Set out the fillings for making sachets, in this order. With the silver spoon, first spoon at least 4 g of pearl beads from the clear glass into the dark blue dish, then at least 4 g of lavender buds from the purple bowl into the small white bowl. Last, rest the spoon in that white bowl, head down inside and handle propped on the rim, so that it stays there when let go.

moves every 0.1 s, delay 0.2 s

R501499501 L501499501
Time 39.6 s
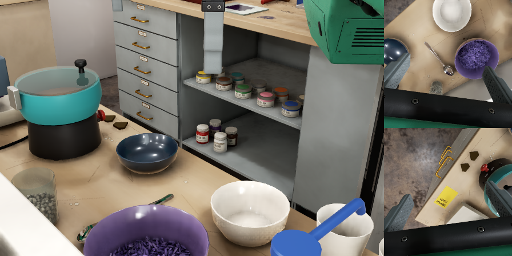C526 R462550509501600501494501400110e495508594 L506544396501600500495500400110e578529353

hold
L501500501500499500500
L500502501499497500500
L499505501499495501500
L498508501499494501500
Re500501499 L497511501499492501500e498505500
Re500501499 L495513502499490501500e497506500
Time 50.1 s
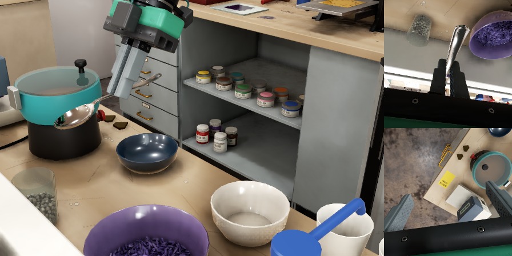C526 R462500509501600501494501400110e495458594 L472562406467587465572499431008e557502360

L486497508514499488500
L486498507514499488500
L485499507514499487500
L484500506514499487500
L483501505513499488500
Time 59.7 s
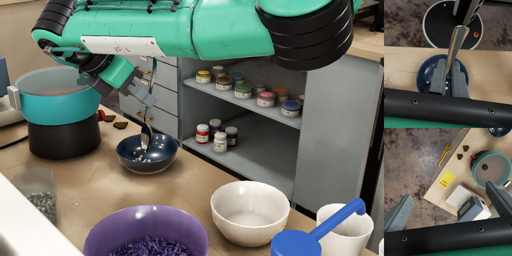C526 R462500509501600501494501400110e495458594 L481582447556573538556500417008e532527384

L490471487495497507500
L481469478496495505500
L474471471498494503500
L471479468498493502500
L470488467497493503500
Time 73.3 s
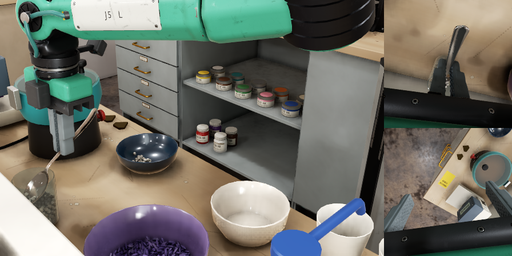C526 R462500509501600501494501400110e495458594 L449588413496600496575500434008e535519377

L504488505499500501500
L506491507496500504500
L508495509492500507500
L509499509488500510500
L508503508486499512500
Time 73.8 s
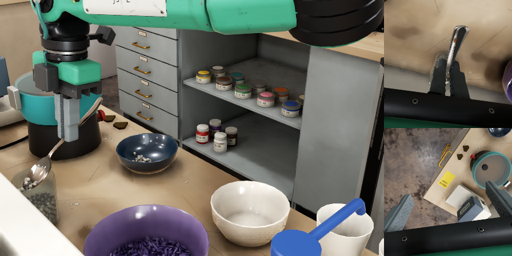C526 R462500509501600501494501400110e495458594 L451584415492599491575500434008e537518375

L507506507486500512500
L506507507486500512500
L505506506486500513500
L504505505486500513500
L505503505488500511500
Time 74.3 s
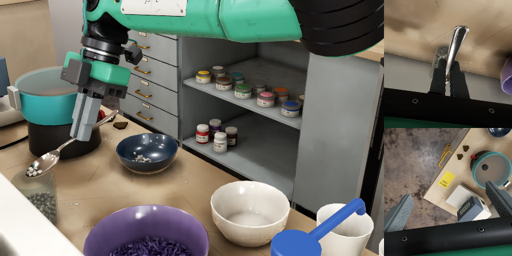C526 R462500509501600501494501400110e495458594 L454586418471590467575500434008e539520375

L507501506490500508500e497506506
L514501512494502505500
L521500520497504503500
L528500526498505501500
L531499529499506501500
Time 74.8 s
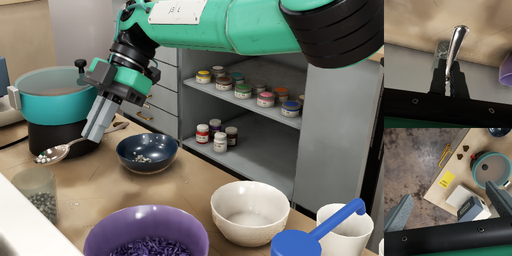C526 R462500509501600501494501400110e495457594 L458588422457578453574500433008e539524378

L531500529500506500500
L529501527500505499500e500507504
L528502526500505499500e499507505
L527503525501505498500
L528504525502505497500
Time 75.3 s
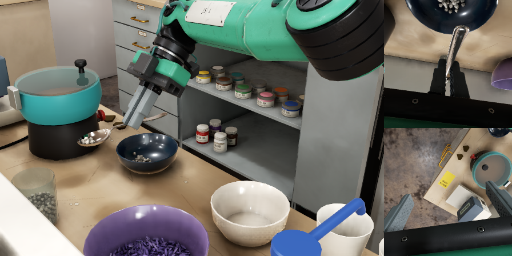C526 R462500509501600501494501400110e495458594 L474589437452577457567500426008e542528379

L528505526502505497500
L528506527503505497500
L527506526503505496500
L523505521503505496500e499506506
L518504517502504497500
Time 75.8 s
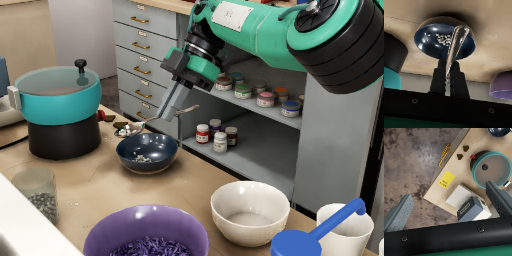C526 R462500509501600501494501400110e495458594 L488591450453581465560500420008e543533382

L510501510501502498500
L505500504
hold
hold
hold
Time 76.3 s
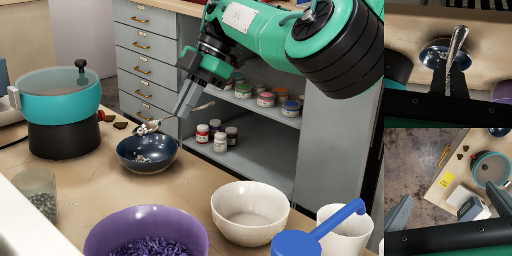C526 R462500509501600501494501400110e495458594 L494593456455584469556500417008e543536384

hold
L501499501503500497500
L502500502505500493500
L502500501508500489500
L501499501509500486500
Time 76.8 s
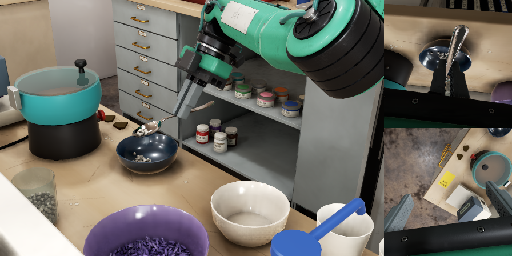C526 R462500509501600501494501400110e495458594 L494593456456585471556500417008e544535383

L500497501510500484500
L499496500511500484500
L499494499511500484500
L498493499511500485500
L498492499510500485500
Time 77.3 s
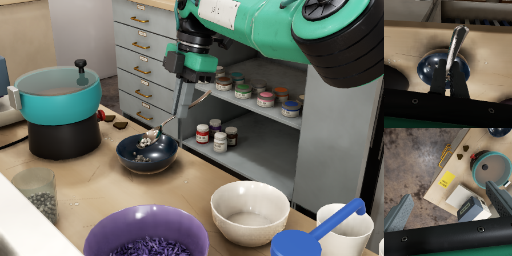C526 R462500509501600501494501400110e495458594 L494593455483598488556500417008e544531379

L497492498510500484500e494490497
L496491497510500484500
L494490497511500485500
L494490497511500485500
L492489495511500484500
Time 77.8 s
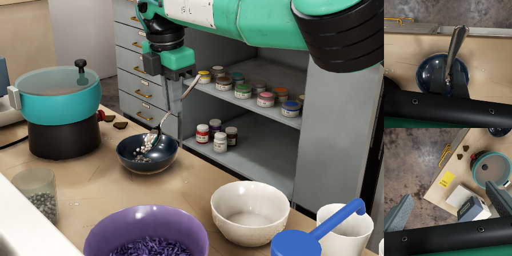C526 R462500509501600501494501400110e495458594 L491589454511599507556500417008e542525377

L491490494511500484500
L490491493510500484500
L489492493510500484500
L489493493510500484500
L490495493509500486500
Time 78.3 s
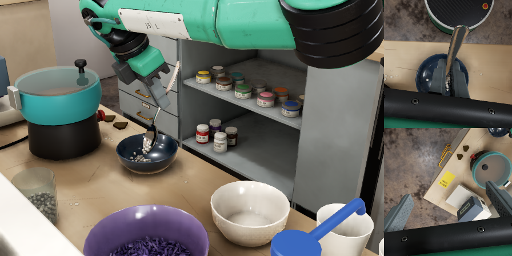C526 R462500509501600501494501400110e495458594 L486584450539588526556500417008e538525378

L492495495508500489500
L494495496505500493500
L498494497503500496500
L502488496500500500500
L506481493497499504500
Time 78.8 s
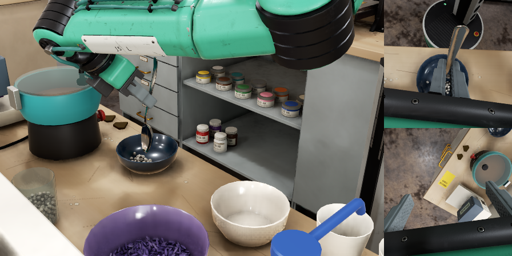C526 R462500509501600501494501400110e495458594 L481582447556574538556500417008e533527384

L509475486495497507500
L511473479494496508500
L512473468495494507500
L514475460496493505500
L515481456496492505500
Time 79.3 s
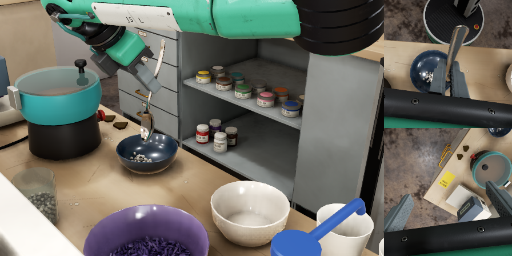C526 R462500509501600501494501400110e495458594 L484573441548580536559500419008e538520376

L516488456495491505500
L515495456494491506500
L514500457493492506500
L514503458492492506500
L514504459492492507500
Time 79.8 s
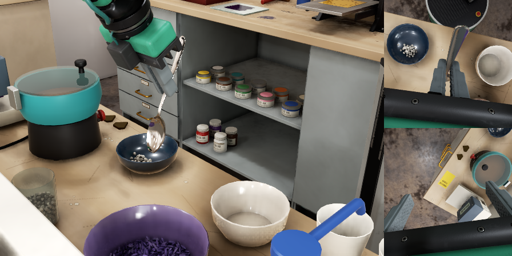C526 R462500509501600501494501400110e495458594 L491565418534587535571500429008e556504361

L513505458491492508500
L513507459490492508500
L510507466491493507500
L508505475493495505500
L504502486
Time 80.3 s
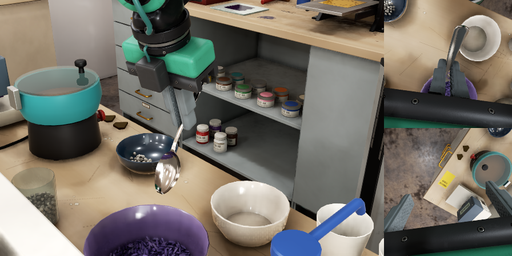C526 R462500509501600501494501400110e495458594 L498569393516596523581500441008e572486354

L502500496
hold
hold
hold
hold
hold
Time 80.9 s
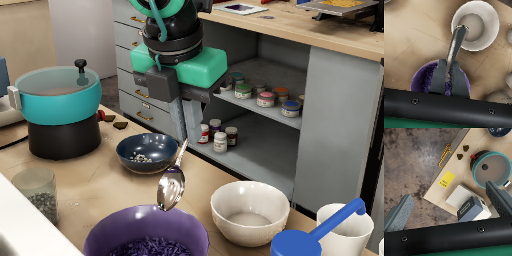C526 R462500509501600501494501400110e495458594 L499570388513597519583500444008e575480353

hold
L502499501
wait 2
L501498501
L501503501
L500512500499499501500
L500521499
L499527498
L498528496
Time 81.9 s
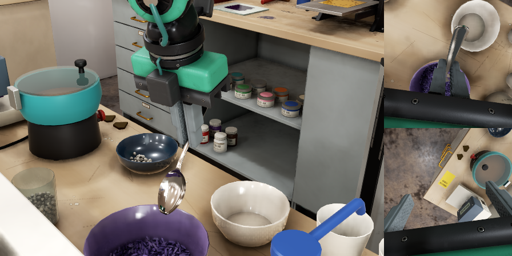C526 R462500509501600501494501400110e495458594 L499572388513597519583500444008e575481353

L497526495
L497522495499500501500
L498519496497500502500
L497516495495500503500
L496513494494500504500
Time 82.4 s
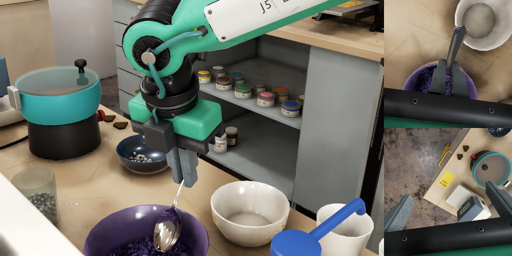C526 R462500509501600501494501400110e495458594 L498587385512598518583500444008e572490354

L496509492493500505500
L495507491493500505500
L494506491493500505500
L494506492492500506500
L495505493491500506500
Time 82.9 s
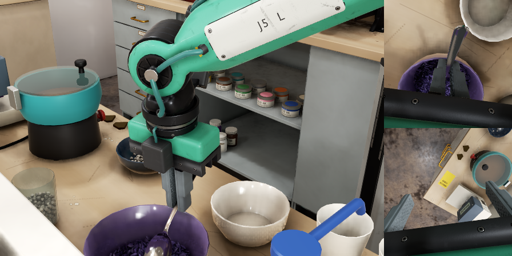C526 R462500509501600501494501400110e495458594 L495593381505600508583500444008e571493355

L495505493491500506500
L496504493491500506500
L497503494491500506500
L498502495491500507500
L499500497490500507500
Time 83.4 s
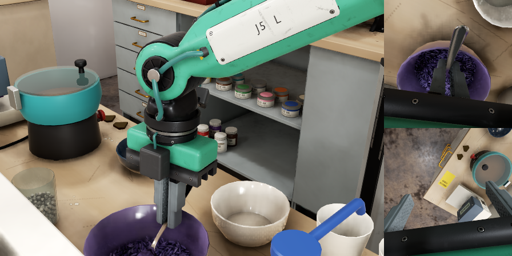C526 R462500509501600501494501400110e495458594 L492597377495600492583500444008e571494355

L500498499490500507500
L501496501490500507500
L503494502489500507500e499500500
L503492503489500507500e499500500
L503491505489500507500
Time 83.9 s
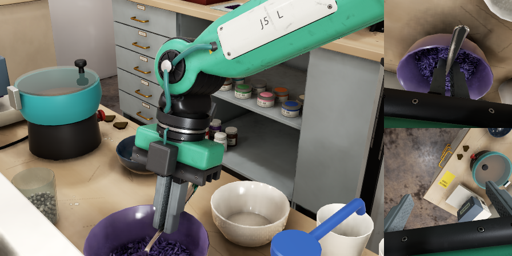C526 R462500509501600501494501400110e495458594 L491598375483595475583501444008e571495355

L505490506489500507500
L507490509488500508500
L509490511487500508500
L511491515489499507500
L513491518492499506500
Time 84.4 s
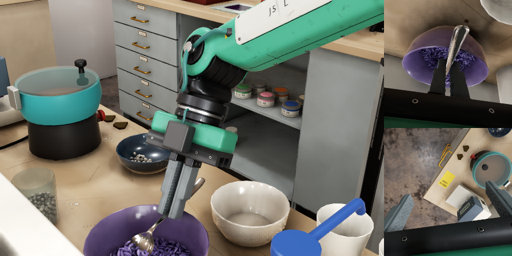C526 R462500509501600501494501400110e495458594 L492593378470585457583500444008e572495355

L517494521496498503500
L522496522498496501500
L525497524499494500500
L527499525500493500500
L526499525500493500500
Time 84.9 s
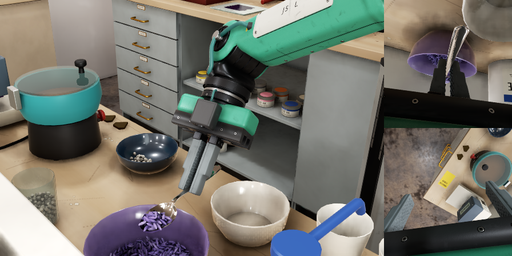C526 R462500509501600501494501400110e495458594 L499590386465577446584500446008e571500356

L526499525501494499500
L527500526502494499500
L527501526503493499500
L527500526504493498500e497513505
L528500526505493497500
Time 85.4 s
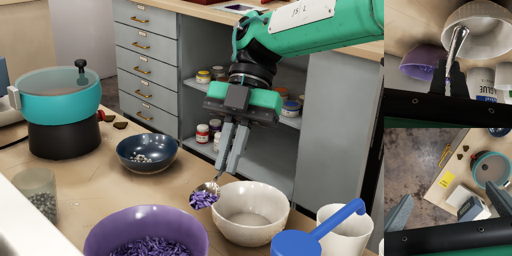C526 R462500509501600501494501400110e495458594 L513590400473578443590500457008e571508358

L525501523505494498500
L521501519504495498500
L514500513503497499500
L507499506
hold
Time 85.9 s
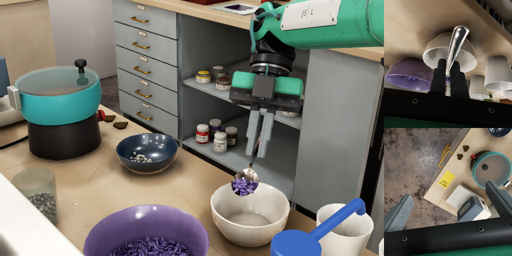C526 R462500509501600501494501400110e495458594 L526591412482583447595500468008e571514361

L501499501
hold
hold
L501499501
hold
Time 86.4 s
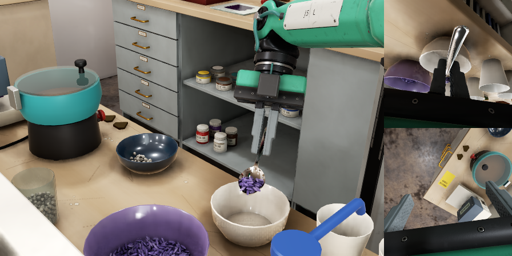C526 R462500509501600501494501400110e495458594 L528591414483584448595500469008e572515361

L500500501
hold
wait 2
L502498501504500499500
L502497500509500497500
L501497499513500496500
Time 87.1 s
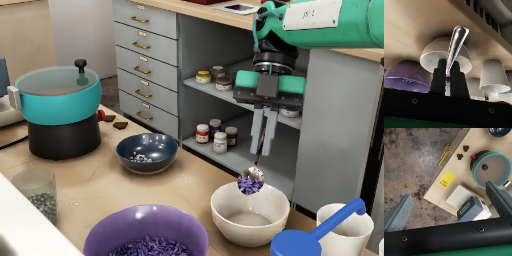C526 R462500509501600501494501400110e495458594 L527591414483584448595500469008e572515361

L501497500516500495500
L501496500517500494500
L501495499517500494500
L500494498518500494500
L500494497518500494500
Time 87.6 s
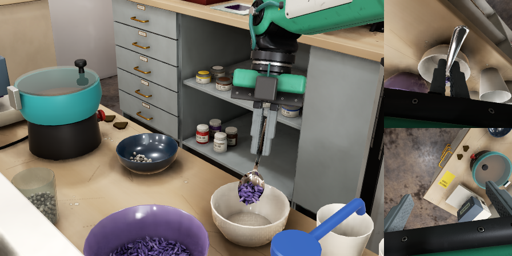C526 R462500509501600501494501400110e495458594 L528590413490595469595500469008e574500356

L499493497518500495500
L500494496517500495500
L500494496517500494500
L499494496518500494500
L499493494518500494500
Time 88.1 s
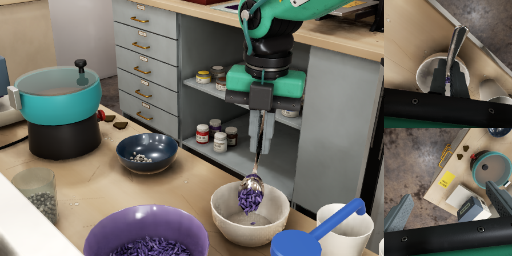C526 R462500509501600501494501400110e495458594 L527588411501600501595500469008e577479353

L499492492517500494500
L498492491517500495500
L497492489518500495500
L497492488519500494500
L497492488519500494500
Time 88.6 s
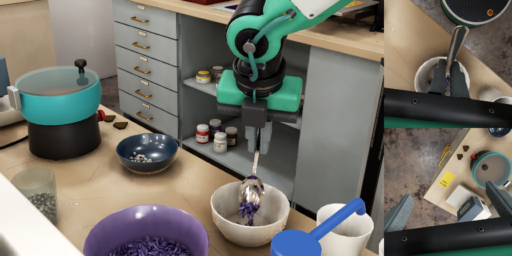C526 R462500509501600501494501400110e495458594 L526585407511594533595500469008e579470353

L496494488518500494500
L496495487518500494500
L497496488517500495500
L497497489516500495500
L498498490513500496500
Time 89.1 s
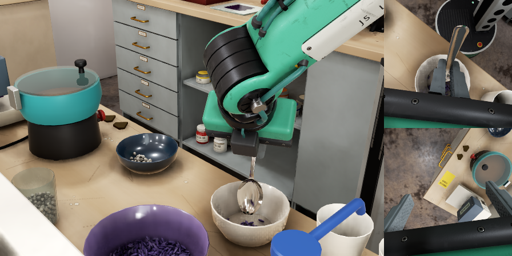C526 R462500509501600501494501400110e495458594 L523582400519578559595500469008e578474353

L498498492510501497500
L499494496506501498500
L500489499501500499500
L499477503493500502500
L495468506486500505500
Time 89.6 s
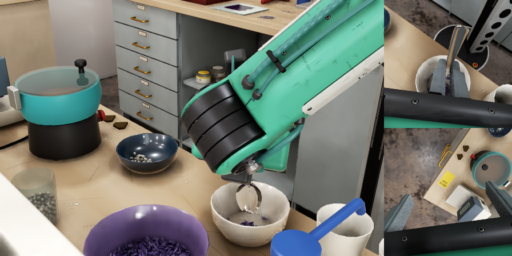C526 R462500509501600501494501400110e495458595 L521581394525559577595500469008e576483353

L484464502484500506500
L475469497485501505500
L469480494486501505500
L468493494485501505500
L471501495484501505500
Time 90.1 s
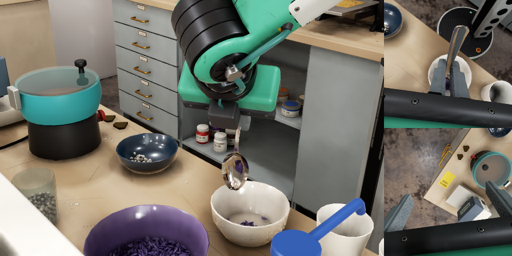C526 R462500509501600501494501400110e495458595 L515566394521576562595500468008e579470353

L474504497483501506500
L477507499483501507500
L480508500483501507500
L484508500485500506500
L489507500489500505500
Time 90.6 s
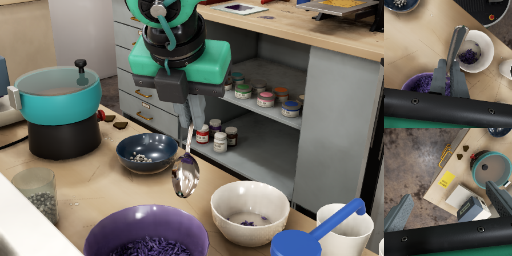C526 R462500509501600501495501400110e495458594 L500566391515591540594500467008e576478353

L495505500494500503500
hold
hold
hold
hold
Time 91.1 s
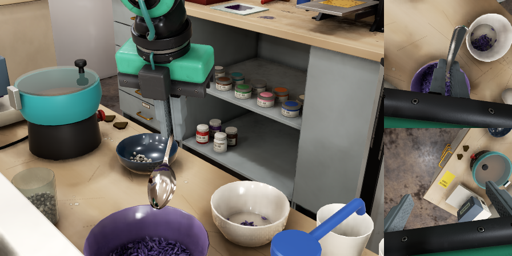C526 R462500509501600501494501400110e495458594 L493570391507597521594501466008e574484353

hold
L501507500
L501517498
L501525497
L500528495499500500500
L499527495
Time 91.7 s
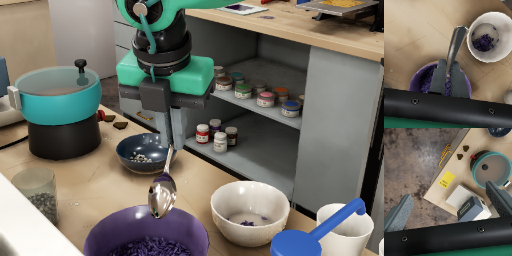C526 R462500509501600501494501400110e495458594 L494575390507597521594500466008e573486353

L498523495
L499520495498500501500
L499518494495500502500
L499514493494500502500
L498510493493500502500
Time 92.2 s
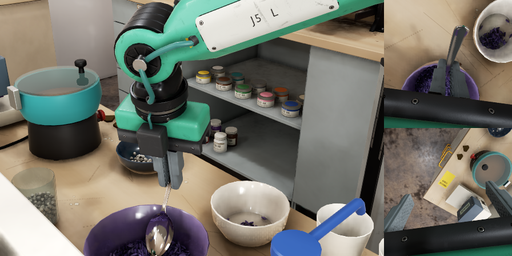C526 R462500509501600501494501400110e495458594 L493589387507598519594500466008e571494355

L497508491492500503500
L497507490492500504500
L497506490491500504500
L497505491490500503500
L497504491490500503500
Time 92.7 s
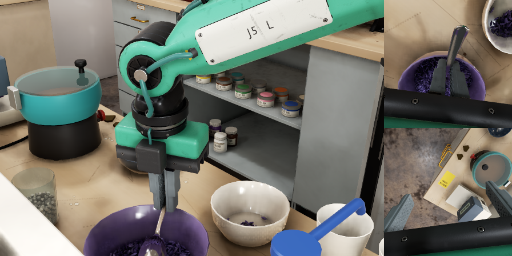C526 R462500509501600501494501400110e495458594 L491595382502600506594500466008e570497356

L498504491490500504500e496502501
L498504493490500504500
L498502494490500504500
L500501496489500504500
L501500497489500504500
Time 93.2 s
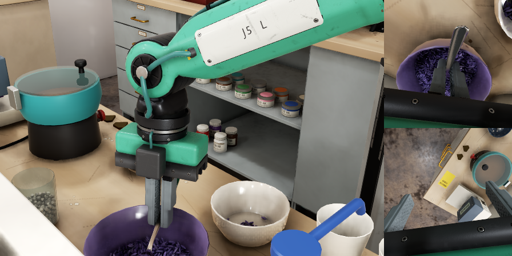C526 R462500509501600501494501400110e495458594 L489598378496599488594500466008e569498356

L501498500489499504500
L501495502489499504500
L502493503488500505500
L502491504488500505500
L503490506487500504500
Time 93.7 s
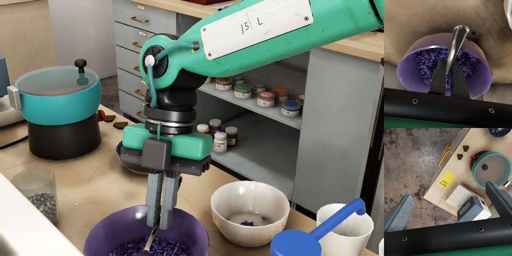C526 R462500509501600501494501400110e495458594 L489597377489594468594500466008e569501357

L504490508487500504500
L505490511486500505500
L506490513486500505500
L508491518489500504500
L511492521492500503500
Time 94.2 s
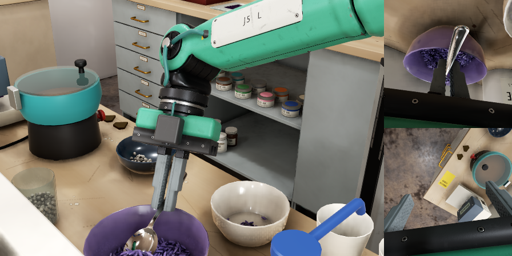C526 R462500509501600501494501400110e495458594 L490592380481583447594500466008e568505358

L518495522
L525497521498499500500
L530498522
L531499523500499500500
L531499523501499500500
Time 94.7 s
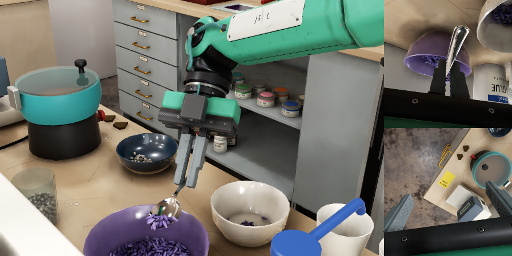C526 R462500509501600501494501400110e495458594 L498590391478576439594500466008e567511360

L530499523502499499500
L531500524503499499500
L531501524503499499500e502504501
L532501524504499498500
L531501524505499498500
